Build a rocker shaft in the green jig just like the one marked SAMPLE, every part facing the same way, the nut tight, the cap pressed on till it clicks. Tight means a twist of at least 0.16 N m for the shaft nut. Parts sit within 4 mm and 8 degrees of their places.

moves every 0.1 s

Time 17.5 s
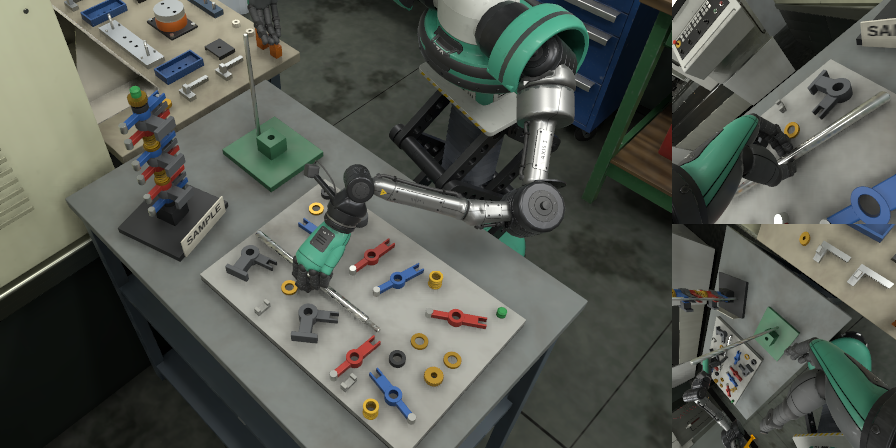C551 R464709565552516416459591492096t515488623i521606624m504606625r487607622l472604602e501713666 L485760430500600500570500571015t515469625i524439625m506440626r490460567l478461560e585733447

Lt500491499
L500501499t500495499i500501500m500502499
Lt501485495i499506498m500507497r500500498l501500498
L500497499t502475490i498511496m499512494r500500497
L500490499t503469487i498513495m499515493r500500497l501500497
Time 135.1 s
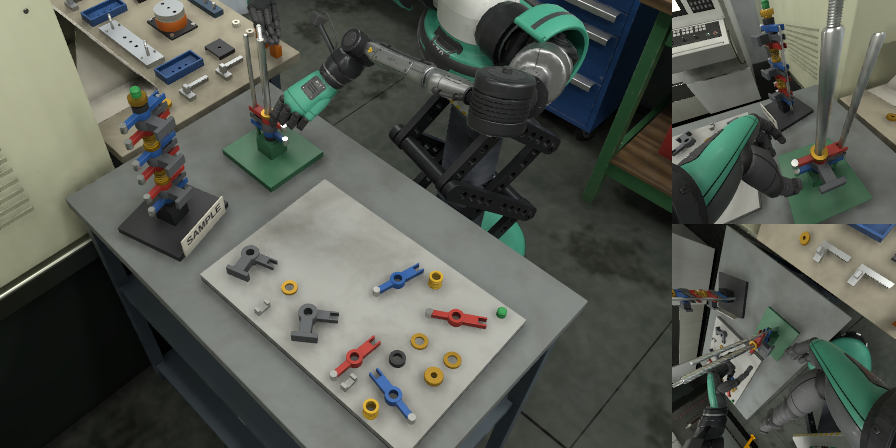C551 R464709565552516416459591492096t515488623i521606624m504606625r487607622l472604602e501713666 L472729508464589528570506571037t515491625i515422626m506457574r490460566l478461559e561672452

L523501453500487499500t500491500i500505500e533505481
L517505450501483499500t500501500i500503500e528504486
L514507448501481500500t500492499i501514498m500500498r500500498l500500499e525507488
L513508447500481500500t500499500i500501500m500499500r500501500l501500500e523506490
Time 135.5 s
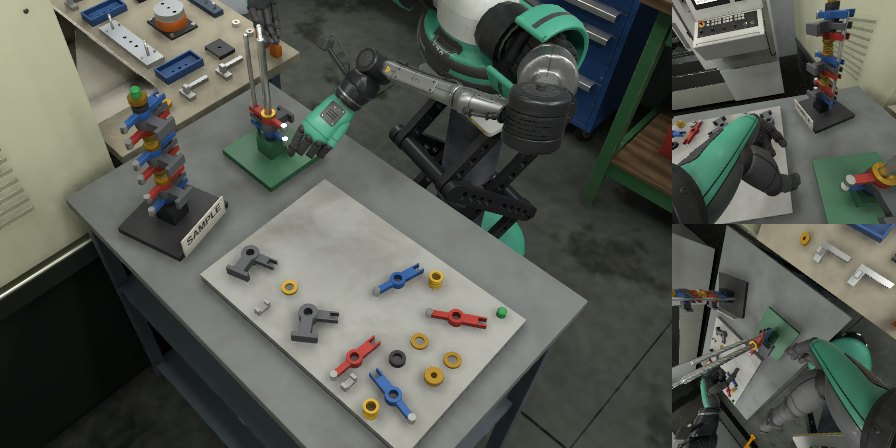C551 R464709565552516416459591492096t515488623i521606624m504606625r487607622l472604602e501713666 L478731487458589520551505586025t515484625i516430625m506457573r490460565l478461559e574674445

L513508447500481500500t499496499i499497500
L513507447500480500500m500500501r500500501l500500501
L513509448500480500500t500499500
L512508448500481500500e516507495
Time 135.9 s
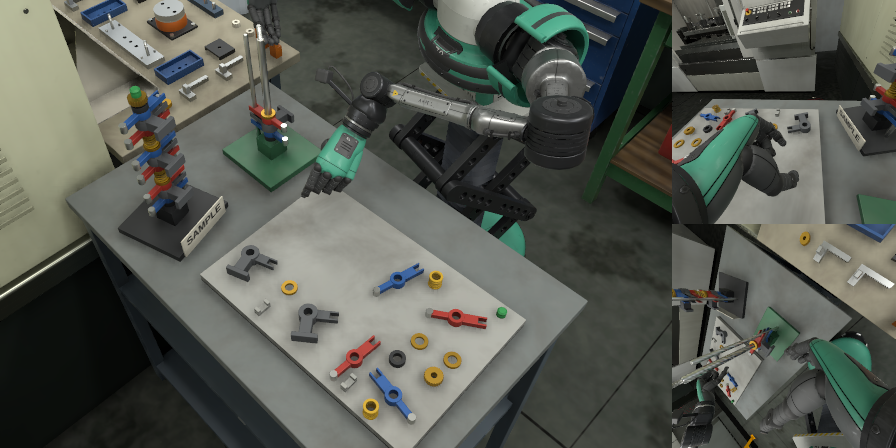C551 R464709565552516416459591492096t515488623i521606624m504606625r487607622l472604602e501713666 L484734465454588508526504597027t515482624i515424625m506456574r490460566l478461560e583678441

L512507448500481500500e515505496
L513507448500481500500e512506497
L513507448500481500500e511506497
L513507448501480500500e507506498
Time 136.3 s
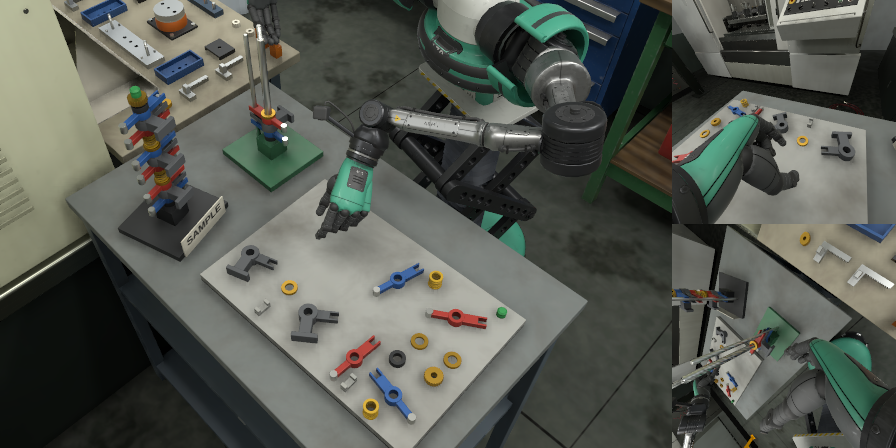C551 R464709565552516416459591492096t515488623i521606624m504606625r487607622l472604602e501712666 L489737442453588496498504600027t515482624i515424625m506456574r490460566l478461560e589681440

L513508448501480500500e506506498
L512507448500481500500e504507498
L512507449500481500500e500505499
L512507449500481500500e498505499
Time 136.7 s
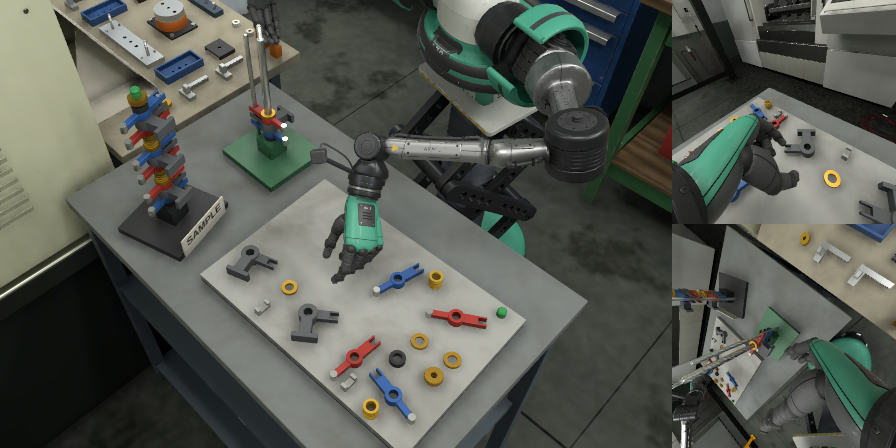C551 R464709565552516416459591492096t515488623i521606624m504606625r487607622l472604602e501712666 L493740423455588486474502597027t515482624i515424625m506456574r490460566l478461560e591683439

L512507448500481500500e495503500
L512507448500481500500e492503499
L511506448500480501500e489503501
L512506448500480501500e485505501
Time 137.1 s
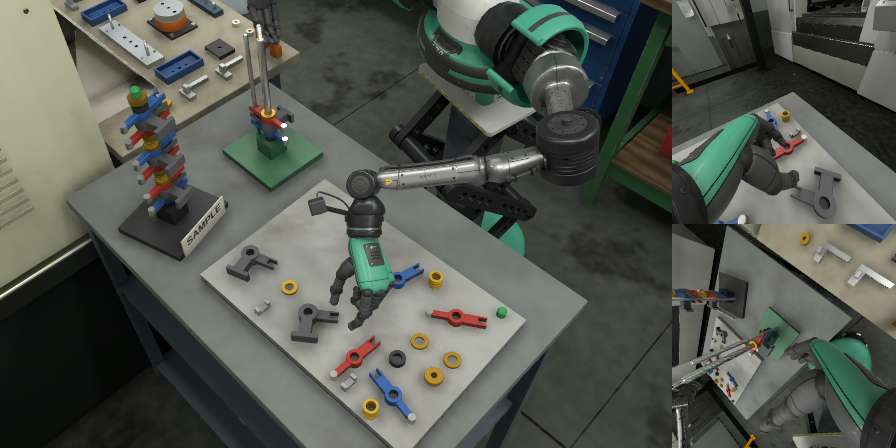C551 R464709565552516416459591492096t515488623i521606624m504606625r487607622l472604602e501713666 L499743398461588474445501584027t515482624i515424625m506456574r490460566l478461560e588685439

L512507448500481500500e482505502
L511507448500481500500e477507503
L511506449500481500500e473507505
L511507452500482500500
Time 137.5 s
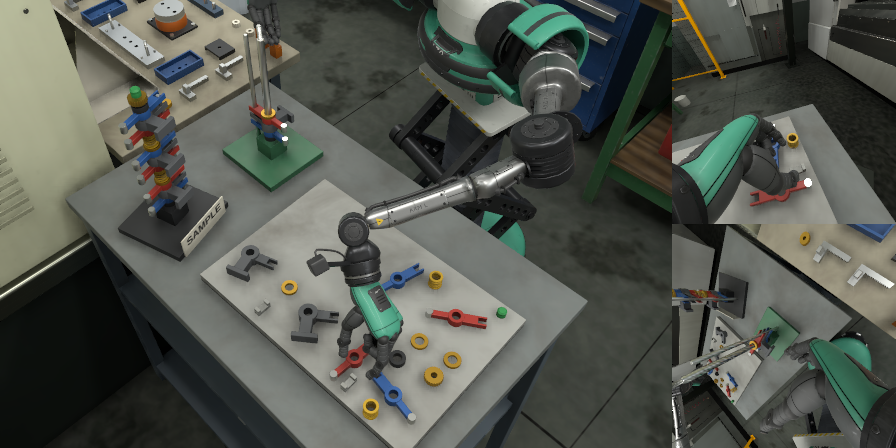C551 R464709565552516416459591492096t515488623i521606624m504606625r487607622l472604602e501712666 L504746376469589465425500566027t515482624i515424625m506456574r490460566l478461560e579688440

L508504461499486500500
L505503473499490500500
L503501486
L501500496
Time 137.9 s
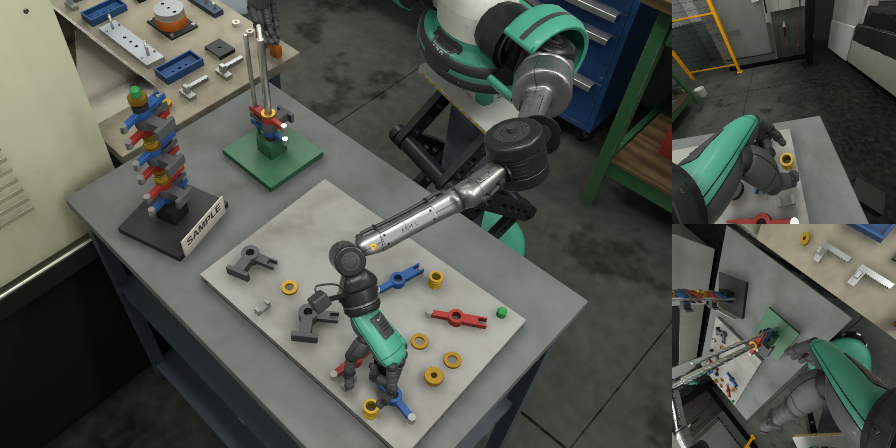C551 R464709565552516416459591492096t515488623i521606624m504606625r487607622l472604602e501713666 L507748365474588461417500556027t515482624i515424625m506456574r490460566l478461560e570692442

hold
hold
hold
hold
hold
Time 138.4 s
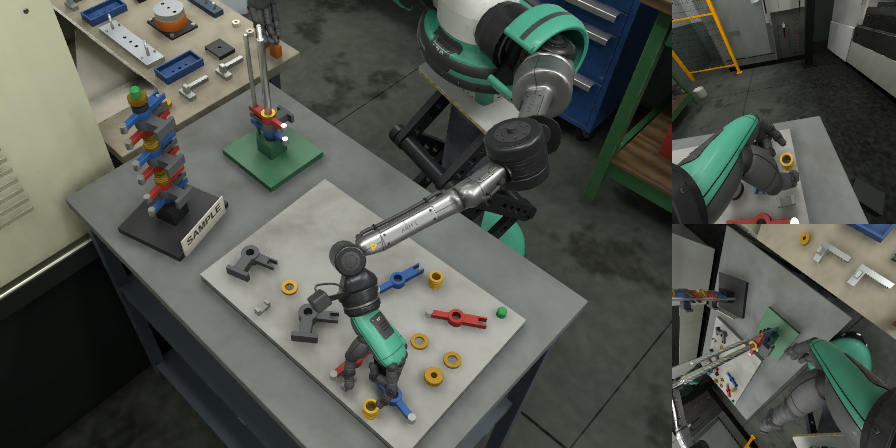C551 R464709565552516416459591492096t515488623i521606624m504606625r487607622l472604602e501712666 L507748366474588461417500556027t515482624i515424625m506456574r490460566l478461560e570692442

L504508498
L508516497500499500500
L509520497
L505519498
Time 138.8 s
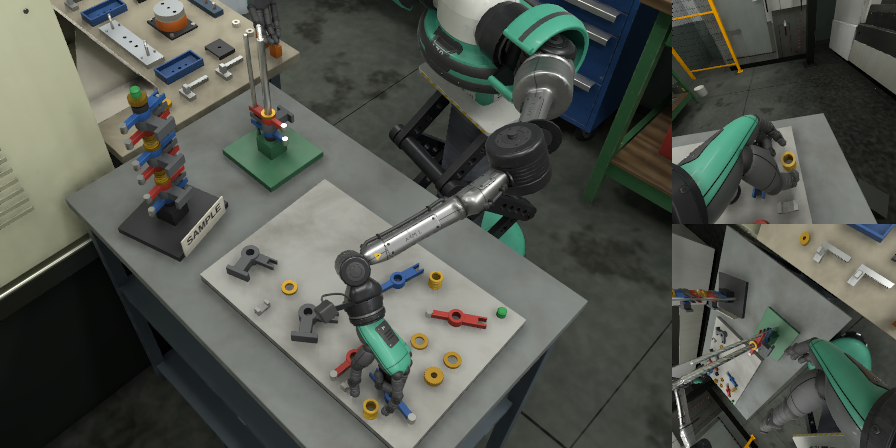C551 R464709565552516416459591492096t515488623i521606624m504606625r487607622l472604602e501712666 L509754365474588461417500556027t515482624i515424625m506456574r490460566l478461560e571694442

L502518499
L501515500
L500508500
hold
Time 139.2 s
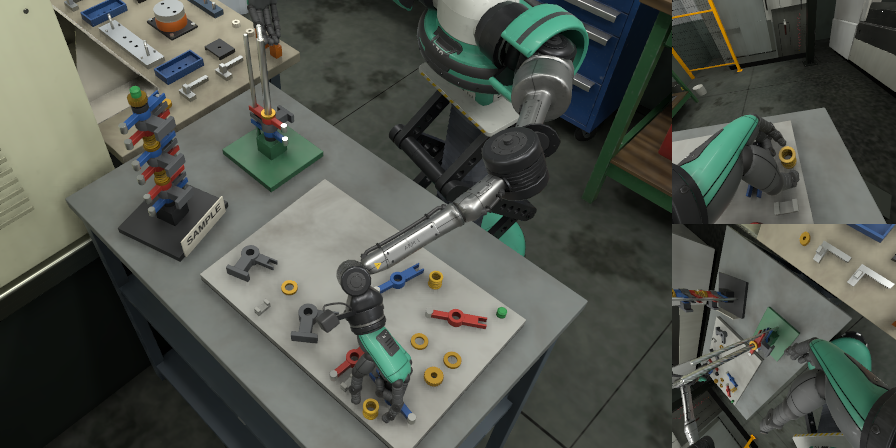C551 R464709565552516416459591492096t515488623i521606624m504606625r487607622l472604602e501712666 L509759364474588461417500556027t515482624i515424625m506456574r490460566l478461560e571697442

L500500500
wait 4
Lt500495500i500505500
hold
Lt500495500i500505500
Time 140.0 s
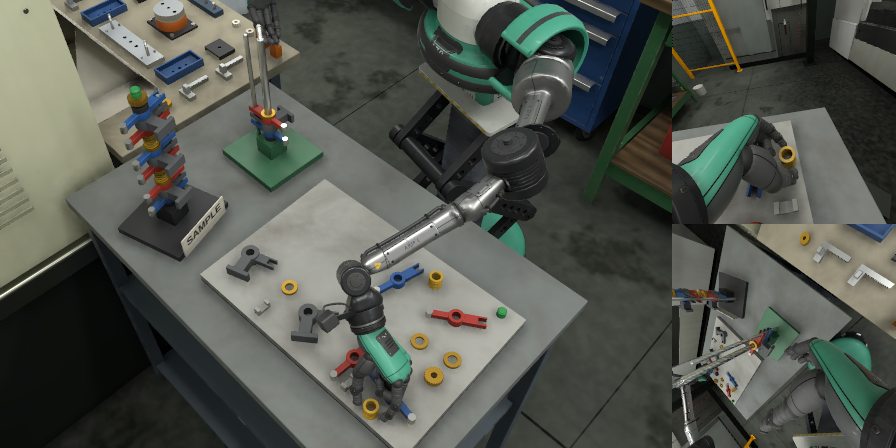C551 R464709565552516416459591492096t515488623i521606624m504606625r487607622l472604602e501712666 L509759364474588461417500556021t515478624i515428625m506457574r490460566l478461560e570697442

Lt500496500i500505500
Lt500496500i500505500
Lt500496500i500505500
Lt500495500i500505500
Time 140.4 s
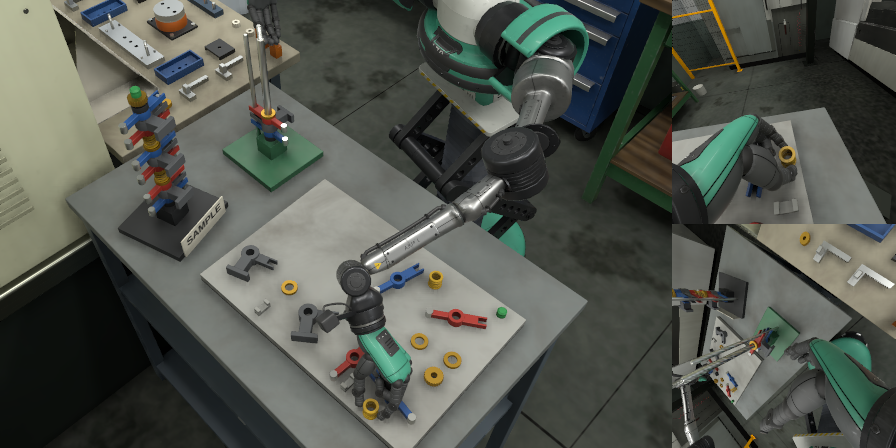C551 R464709565552516416459591492096t515488623i521606624m504606625r487607622l472604602e501712666 L509759364474588461417500556014t515474625i515433625m506457574r490460566l478461560e570697442

Lt500495500i500505500
Lt500498499i500503499
Lt500494498i501507498m500500499r500500498l501500498
Lt501489497i502511497m500500497r500500497
Lt501488497r500500497l501500497
Lt501488497i502511497m500500497r500500497l501500497
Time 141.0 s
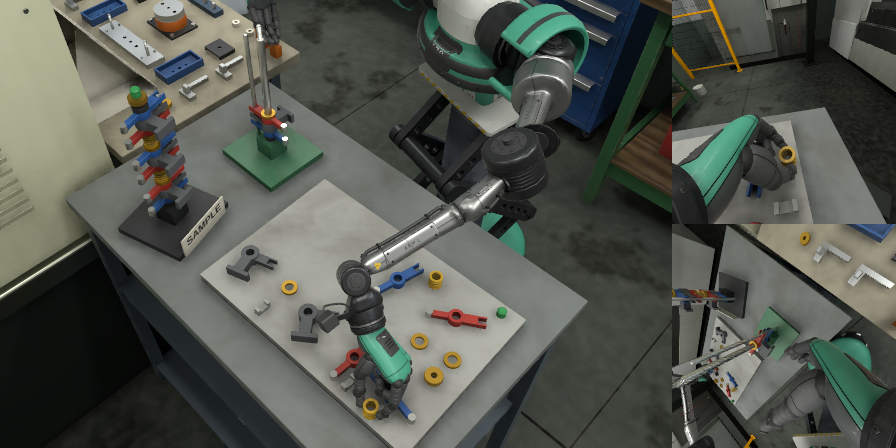C551 R464709565552516416459591492096t515488623i521606624m504606625r487607622l472604602e501712666 L509759364474588461417500556012t515472624i516435625m506456572r490460564l479461558e570697442

Li501511497m500500497r500500497
Lm500500497r500500497l500500498
Lm500500497r500500497l500500498
hold
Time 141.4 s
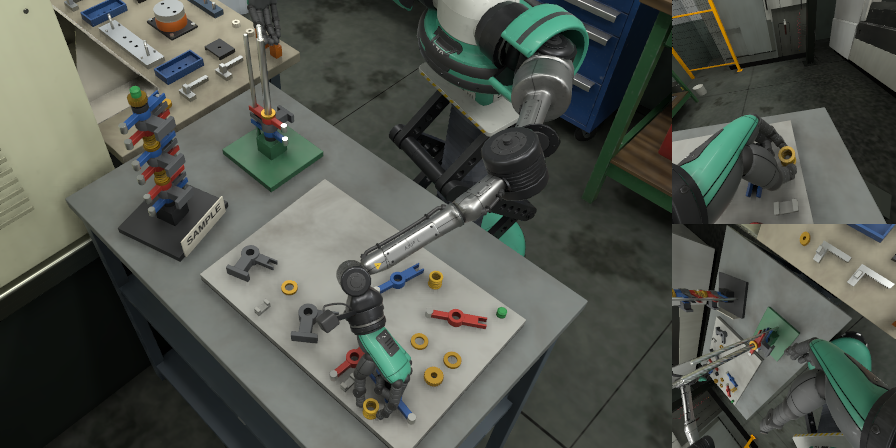C551 R464709565552516416459591492096t515488623i521606624m504606625r487607622l472604602e501712666 L509759364474588461417500556011t515472624i515435625m507456568r491460560l479461554e570697442

Lm500500497r500499497l500499498
L500493500
L500481500m500500497l500499498e504488500
L499471506500503501500r499499499
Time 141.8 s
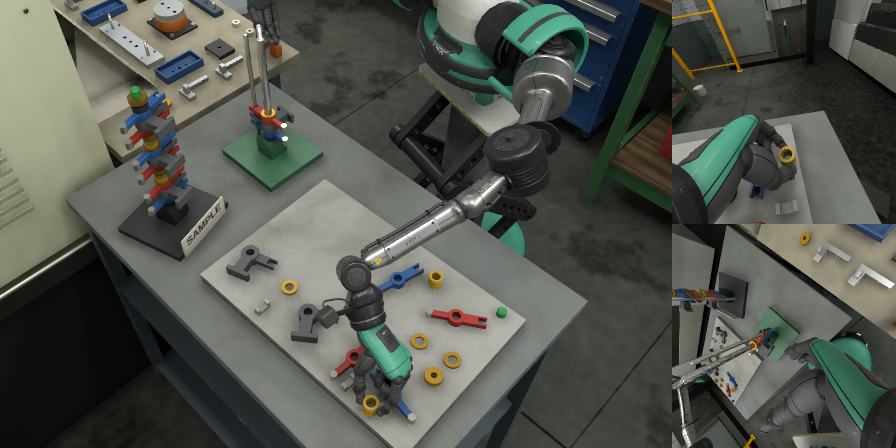C551 R464709565552516416459591492096t515488623i521606624m504606625r487607622l472604602e501713666 L509754364474588461417500556011t515472624i515435625m507456564r491459557l479460552e571695442

L497466516500508500500
L495466529501513500500m500499499r499499499l500499499
L492468540501518500500
L490470546500522500500e537484495
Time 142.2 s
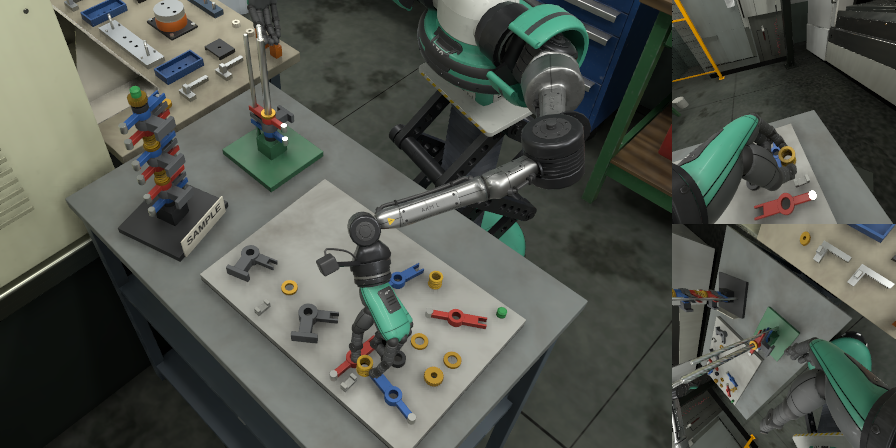C551 R464709565552516416459591492096t515488623i521606624m504606625r487607622l472604602e501713666 L506741378466588467431500572012t515472624i515435625m507455563r490458556l478459551e583687439

L489471548500523500500r500498499l500499500e532488498
L489471548500523500500e528492499
L489472548501523500500e527495500
L489471548501524500500e522494501
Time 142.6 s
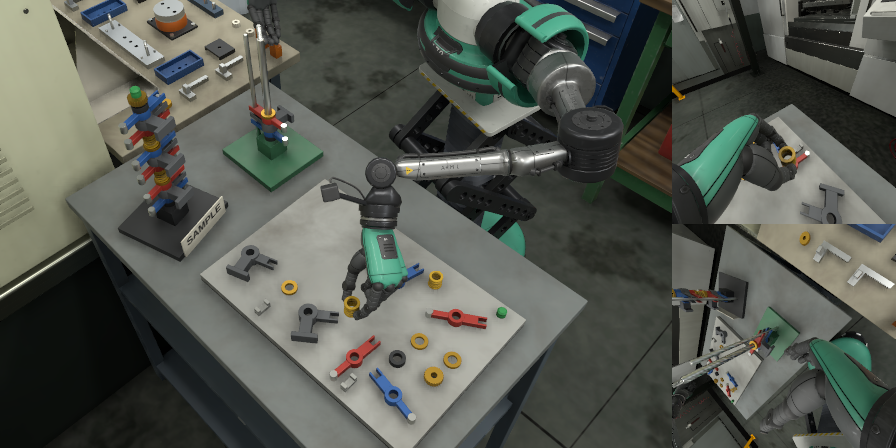C551 R464709565552516416459591492096t515488623i521606624m504606625r487607622l472604602e501713666 L502729398457588480458500591012t515472624i515435625m507455563r490457556l478458551e596683439

L489471548501524500500
L489471548500523500500
L489472548500523500500
L488471548501523500500
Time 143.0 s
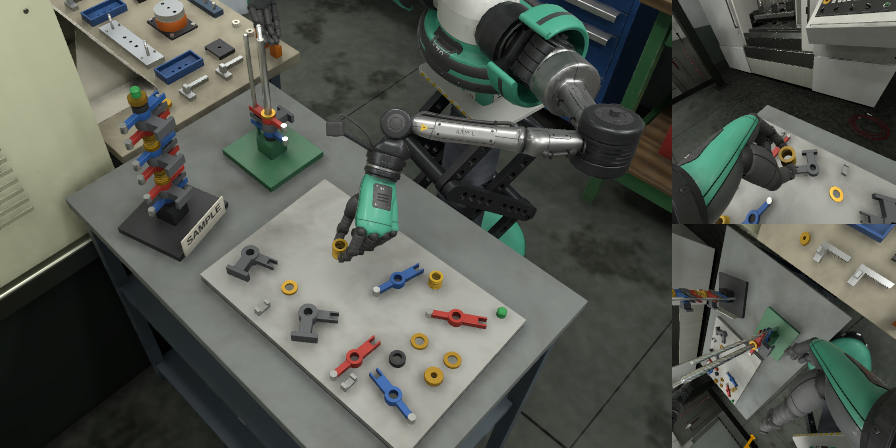C551 R464709565552516416459591492096t515488623i521606624m504606625r487607622l472604602e501713666 L497717419453588494490501599012t515472624i515435625m507455563r490457556l478458551e602682439

L488471548501523500500e505490503
L488471548501523500500
L488470548500524500500
L488471547500524500500
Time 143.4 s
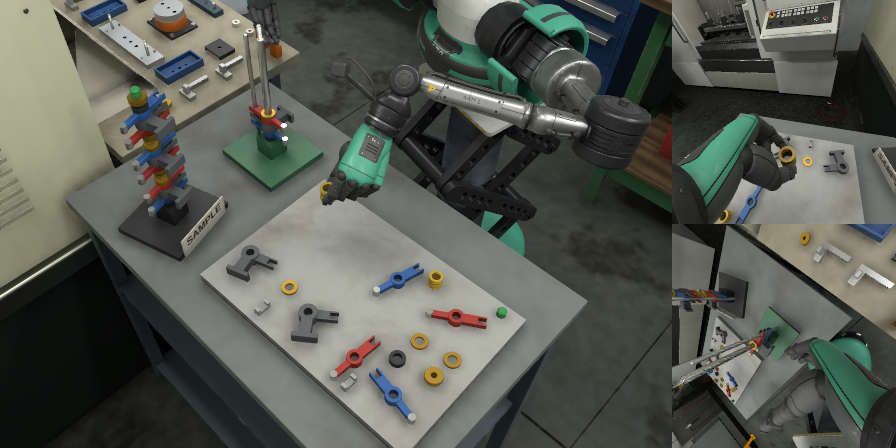C551 R464709565552516416459591492096t515488623i521606624m504606625r487607622l472604602e501713666 L492705439454588510523501597012t515472624i515435625m507455563r490457556l478458551e603678440

L487471547501523500500
L487471547501523500500
L487470547501523500500e490486504
L488471547500523500500e488485505
